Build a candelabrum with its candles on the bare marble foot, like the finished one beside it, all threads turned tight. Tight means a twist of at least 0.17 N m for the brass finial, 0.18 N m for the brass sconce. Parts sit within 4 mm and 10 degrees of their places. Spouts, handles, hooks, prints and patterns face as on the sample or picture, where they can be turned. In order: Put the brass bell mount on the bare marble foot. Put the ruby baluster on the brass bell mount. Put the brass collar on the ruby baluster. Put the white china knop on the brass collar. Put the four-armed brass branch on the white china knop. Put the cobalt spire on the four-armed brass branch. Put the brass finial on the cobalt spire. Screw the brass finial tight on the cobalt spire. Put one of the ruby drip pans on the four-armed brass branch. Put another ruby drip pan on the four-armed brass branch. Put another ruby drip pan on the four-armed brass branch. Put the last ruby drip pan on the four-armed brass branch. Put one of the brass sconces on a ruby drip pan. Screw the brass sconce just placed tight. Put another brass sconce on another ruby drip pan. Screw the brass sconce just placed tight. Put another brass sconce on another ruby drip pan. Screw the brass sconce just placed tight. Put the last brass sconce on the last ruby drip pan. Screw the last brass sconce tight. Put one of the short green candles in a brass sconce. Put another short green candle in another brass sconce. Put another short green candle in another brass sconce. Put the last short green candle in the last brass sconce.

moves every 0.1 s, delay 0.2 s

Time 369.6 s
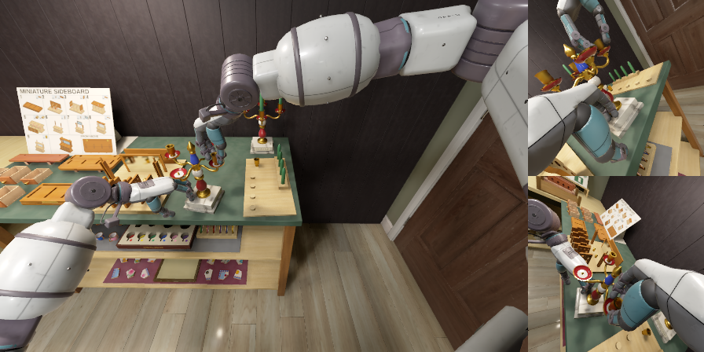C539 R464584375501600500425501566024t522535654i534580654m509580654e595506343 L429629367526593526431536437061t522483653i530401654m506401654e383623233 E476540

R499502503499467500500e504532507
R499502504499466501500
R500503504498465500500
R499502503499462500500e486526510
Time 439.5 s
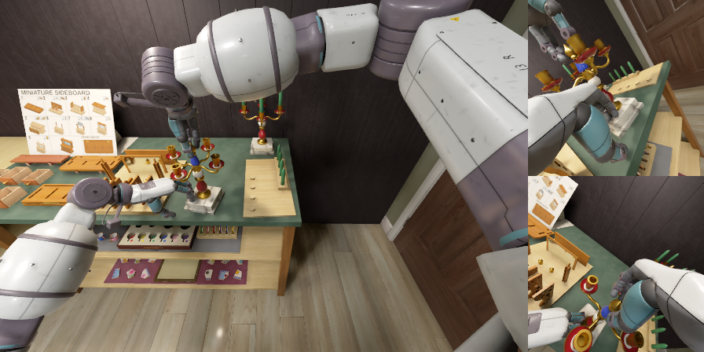C539 R444581382500600500489500599031t521532654i534584654m509583655e561506349 L428631368526593526431536437061t522483653i530401654m506401655e383623233 E476540

R502477510500488500500e516491496
R504485513500483500500
R503492514500481500500
R504499515500480500500
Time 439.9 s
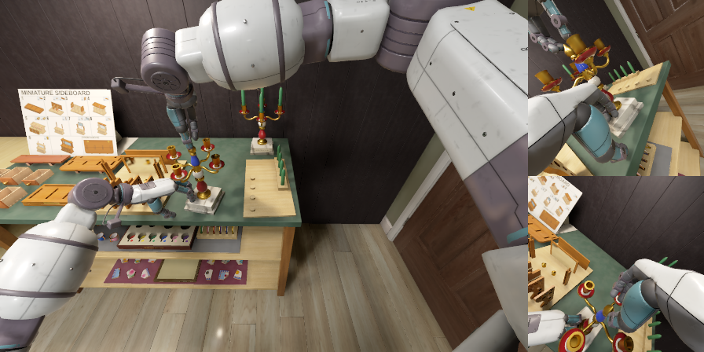C539 R445573383500600500482500598031t521532654i534584654m509583655e565503348 L429631368526593526431536437061t522483653i530401654m506401654e383623234 E476540

R503501514500480500500 Lm500509501
R504502514500480500500e520510500
R504501514499480501500e516509500
R503501515499480501500e516510500
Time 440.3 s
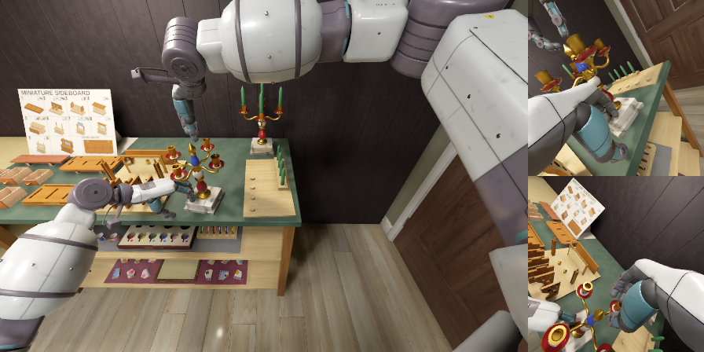C539 R446570388501600500456500590031t521532654i534584654m509583655e573506348 L429631368526593526431536437061t522483653i530401654m506401654e383623233 E476540

R503502515499480501500
R504503515500480500500 Lm501510501
R504503515500480500500
R504503515500480500500
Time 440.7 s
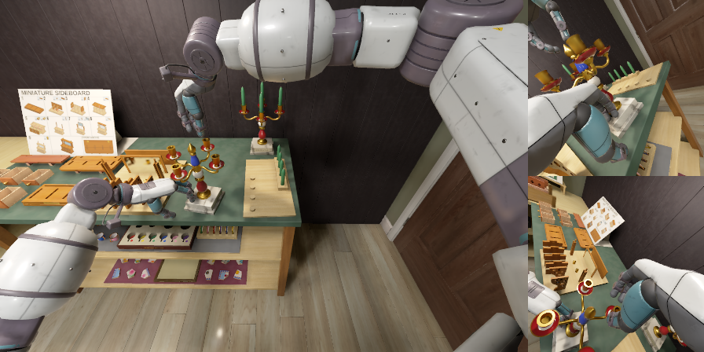C539 R448570393500600500432500574031t521532654i534584654m509583655e578510349 L428631368526593526431536437061t522483653i530401654m505401654e383623233 E476540

R503505515499480500500
R503509514499480500500e501516503
R503514514500481500500
R502526511500486500500
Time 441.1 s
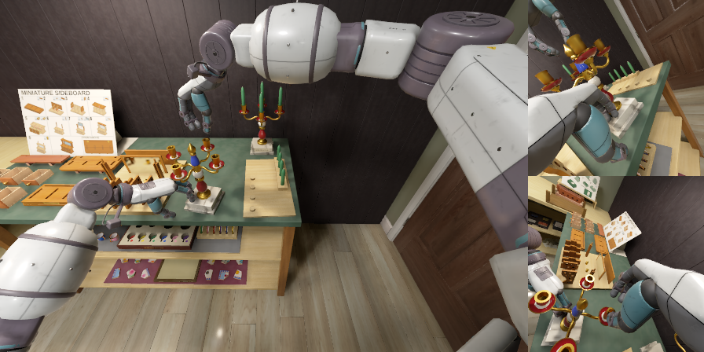C539 R450571398501600500414501552031t521532654i534584654m509583655e581516350 L428631368526593526431536437061t522483653i530401654m506401655e383623233 E476540

R501536507500492500500
R500537504e501515502
R499528502
R497515502
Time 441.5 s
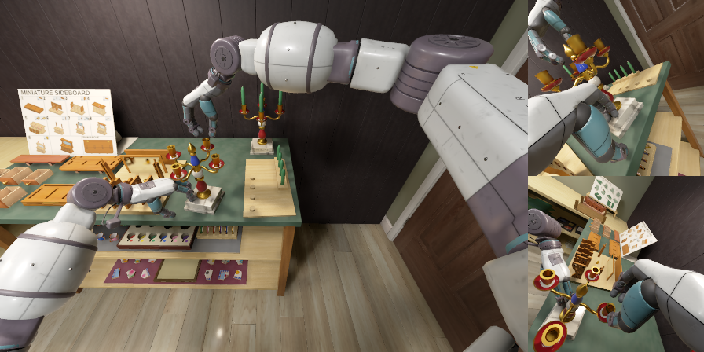C539 R451579401501600500406500533031t521532654i534584654m509583655e581524351 L428631368526593526431536437061t522483653i530401654m506401655e383623233 E476540

R495508503
R494503504
R494502504 Lm500509500
R495502504
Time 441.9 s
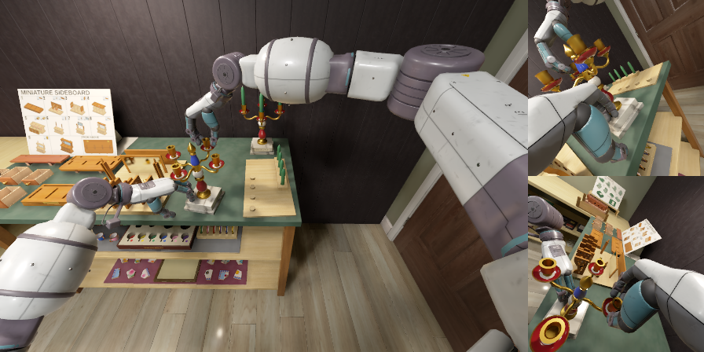C539 R451586401500600500406500533031t521532654i534584654m509583655e580527351 L428631368526593526431536437061t522483653i530401654m506401655e383623233 E476540

R495502504
R494502504
R493502504
R493502504t501503499
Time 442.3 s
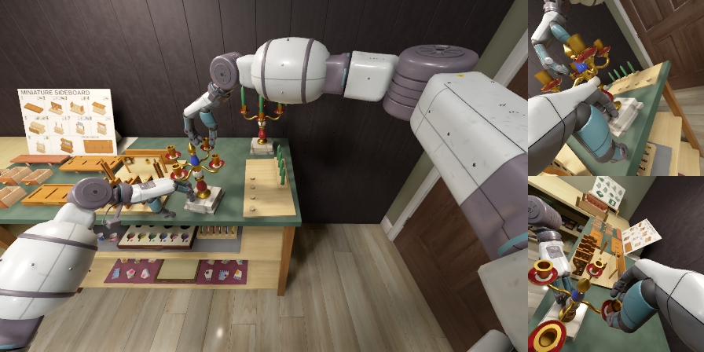C539 R449586402501600500406500533032t521531654i534584654m509583655e578527352 L429631368526593526431536437061t522483653i530401654m506401654e383623233 E476540

R494502504
Rt501506499 Lm501508500
Rt501508499
Rt501509499 L500516500
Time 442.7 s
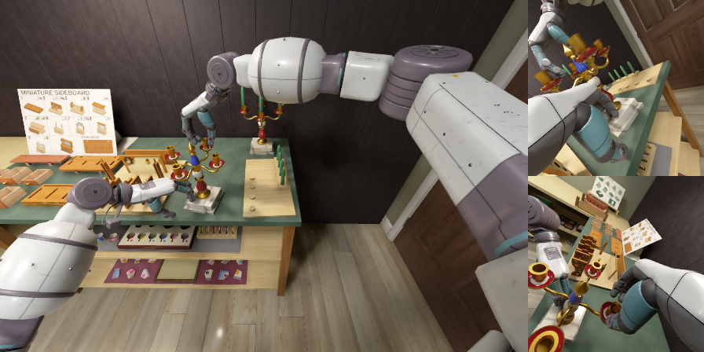C539 R447586403501600500406501533036t521527654i534584654m509583655e576527352 L428631368526593526431536437061t522483653i530401654m505402654e383623233 E476540

R499502501t501510499
R502502500t501511498 Lm501508501
R503502500t501511498
R502502501t501510498
hold
